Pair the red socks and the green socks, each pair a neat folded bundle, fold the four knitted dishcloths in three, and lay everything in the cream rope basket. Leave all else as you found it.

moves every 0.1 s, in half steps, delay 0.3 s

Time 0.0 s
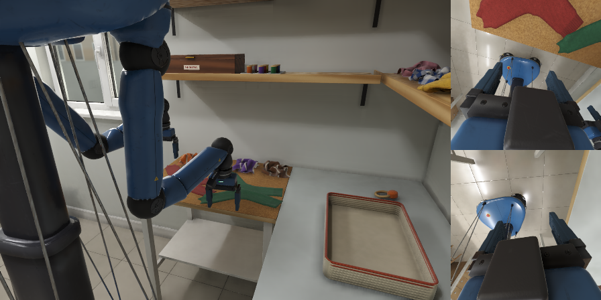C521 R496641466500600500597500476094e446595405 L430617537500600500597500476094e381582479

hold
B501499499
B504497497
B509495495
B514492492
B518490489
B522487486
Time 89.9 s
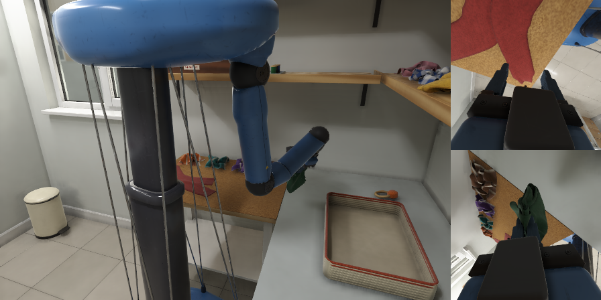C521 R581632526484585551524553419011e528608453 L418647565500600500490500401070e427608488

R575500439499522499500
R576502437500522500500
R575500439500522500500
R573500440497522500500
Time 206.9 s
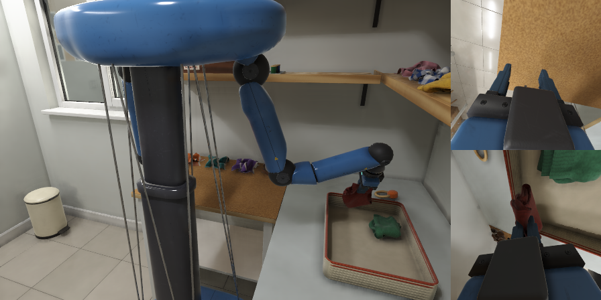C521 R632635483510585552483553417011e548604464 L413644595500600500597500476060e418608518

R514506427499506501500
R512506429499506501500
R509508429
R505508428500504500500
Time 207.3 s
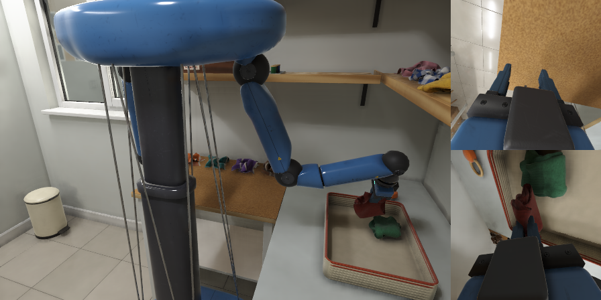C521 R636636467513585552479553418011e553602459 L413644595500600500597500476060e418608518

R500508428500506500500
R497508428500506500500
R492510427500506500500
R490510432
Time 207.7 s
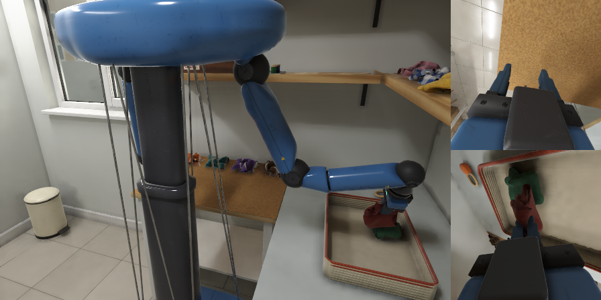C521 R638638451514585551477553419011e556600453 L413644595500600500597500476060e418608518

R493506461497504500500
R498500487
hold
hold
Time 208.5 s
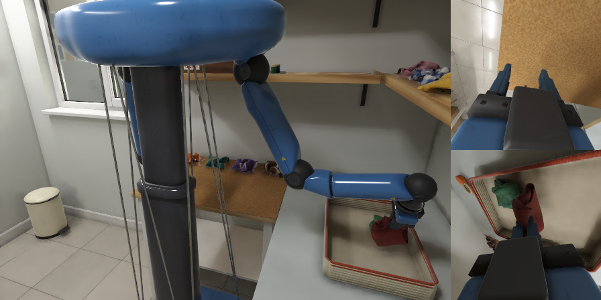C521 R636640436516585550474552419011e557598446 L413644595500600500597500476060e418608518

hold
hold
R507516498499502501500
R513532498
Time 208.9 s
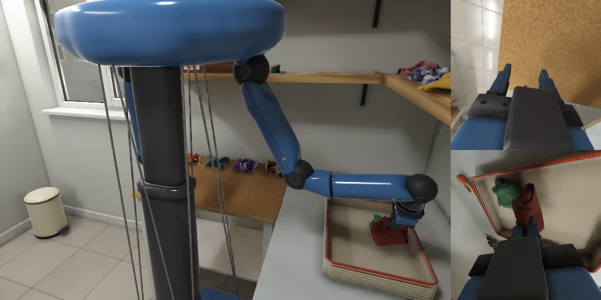C521 R636640436516585551474553420011e558598446 L413644595500600500597500476060e418608518

R514536500497502500500
R514536500497504500500
R513534498497504500500
R510532498
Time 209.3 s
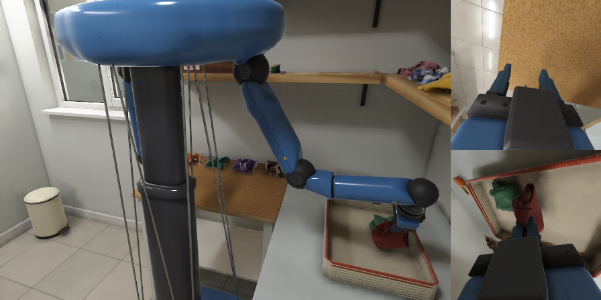C521 R638645435516585550473553419011e559597445 L413644595500600500597500476060e418608518

R507528498499502501500
R504528498497504503500
R501526499496502502500
R499526499493502502500
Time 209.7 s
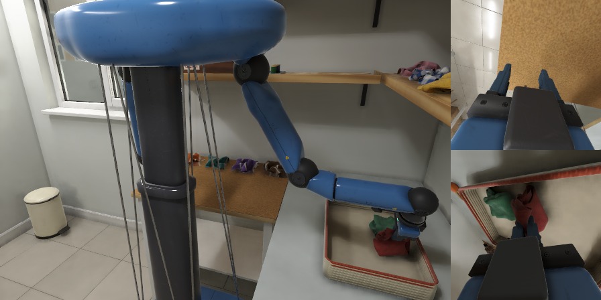C521 R640652435517586548472551419011e560596445 L413644595500600500597500476060e418608518

R498526496492502503500
R498524493493500502500
R497522492493500502500
R497522489493502504500
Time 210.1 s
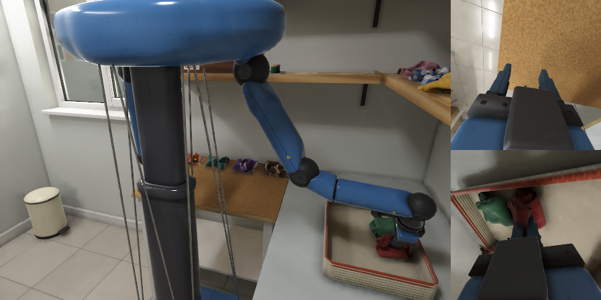C521 R641659435516588545470547417011e561596446 L413644595500600500597500476060e418608518

R495522487493500504500
R497520486493500502500
R497520486493500502500
R495518487492500503500
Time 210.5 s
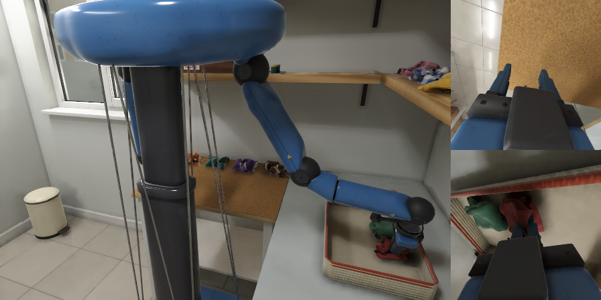C521 R640664433514591540469542415011e562596446 L413644595500600500597500476060e418608518

R497512492
hold
hold
R499508499
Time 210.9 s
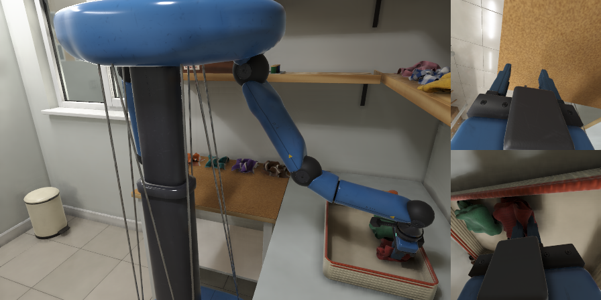C521 R640667430513592536469538413011e563595445 L413644595500600500597500476060e418608518

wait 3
R499508499499500501510
R497506494494500503504
R497506492490500504518
R496506490490500504500
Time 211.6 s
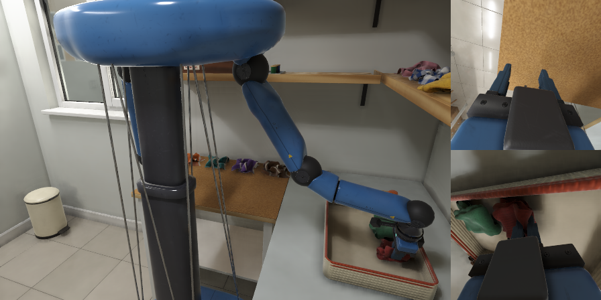C521 R640667430513592536469538413011e563595445 L413644595501600500597499476060e418608518

R496502490490500504523
R494500492490500504500
R496500490492500503516
R494498486490500502500
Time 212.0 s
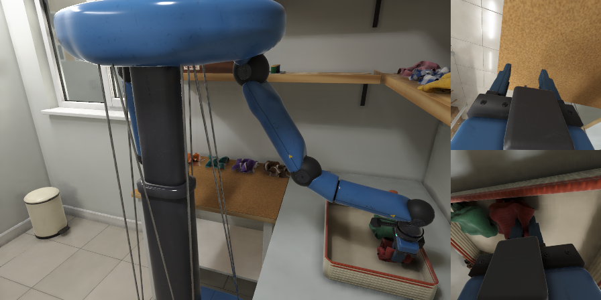C521 R639667428511594531468533411022e563595445 L413644595500600500597500476060e418608518

R492498482489500503500
R492500479489500506500
R494500475490500504500
R492500473489500503500
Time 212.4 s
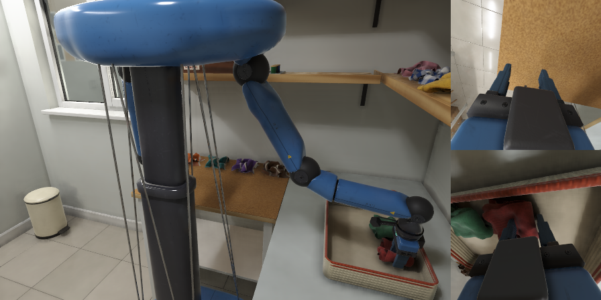C521 R638667426509596525467527409045e562596446 L413644595500600500597500476060e418608518

R492500473489500503503
R492500476490500504500
R492498479490500504500
R493498485489500503500
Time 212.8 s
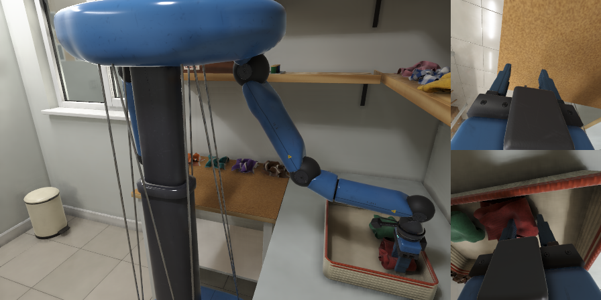C521 R636667420506599516467517407045e562596446 L413644595500600500597500476060e418608518

R494498492489500503505
R493492499496500502500
R493484504503500500506
R490476507
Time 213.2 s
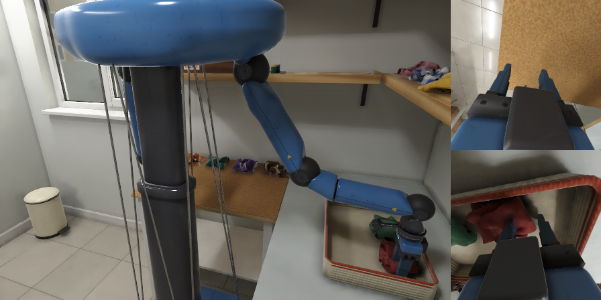C521 R634667416503600508466509406053e562596446 L413644595500600500597500476060e418608518

R489466509504500498505
R486460515504500498500
R485458516504500498506
R485460516504500498500
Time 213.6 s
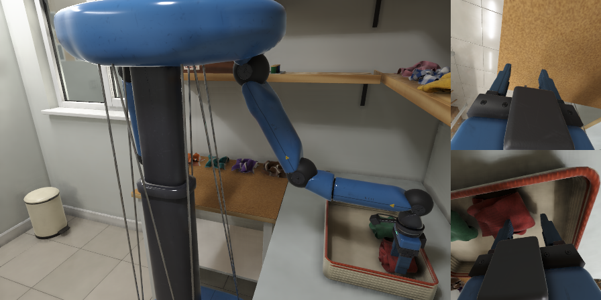C521 R633663417503600509466509406064e560597447 L413644595500600500597500476060e418608518

R483466517506500500500
R485470522
R484474526503500500505
R484474532
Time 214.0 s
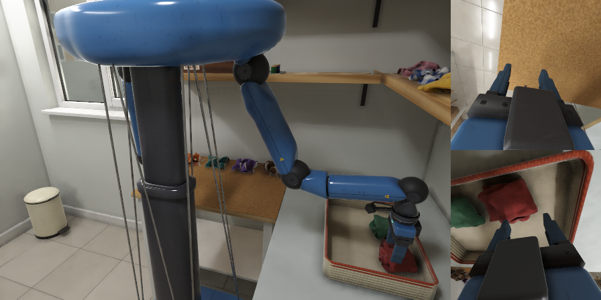C521 R629654420505599512466513407070e556600449 L413644595500600500597500476060e418608518

R483476539503500500500
R481478546
R483480550503500500505
R483480553504500498500
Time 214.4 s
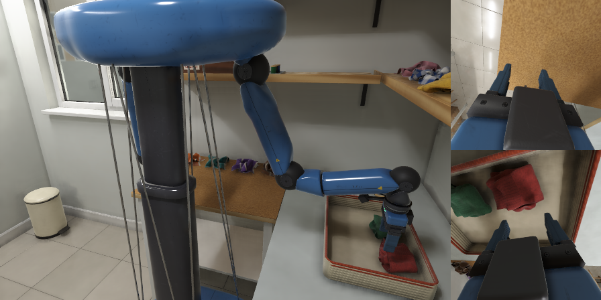C521 R625648427505599514466515407075e552602452 L413644595500600500597500476060e418608518

R482482551
R487490531
R496496510
hold
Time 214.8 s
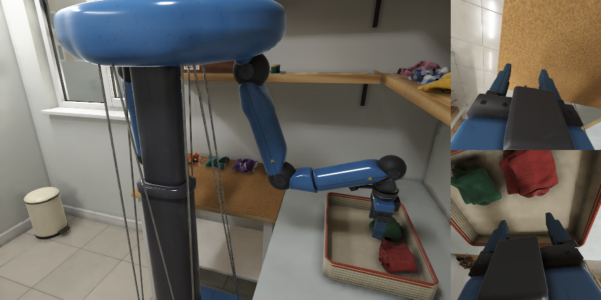C521 R622643438506599516466517407080e547604457 L413644595500600500597500476060e418608518

hold
R502498530500490500497 L521498504500512500500
R504494559500482500496 L541496512501524501497
R503494572497478500500 L547496514501526501500
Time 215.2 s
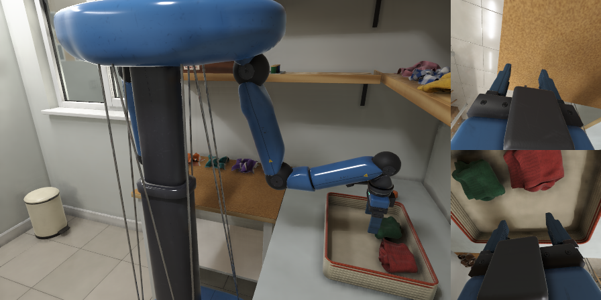C521 R620642441506599516466517407080e545605458 L413644595500600500597500476060e418608518

R500494572497478500500 L548496513500526500500
R498494569500478500497 L548496513500528500500
R496494568500478500496 L547496512501528501500
R495496569500478500500 L546496510501526501500
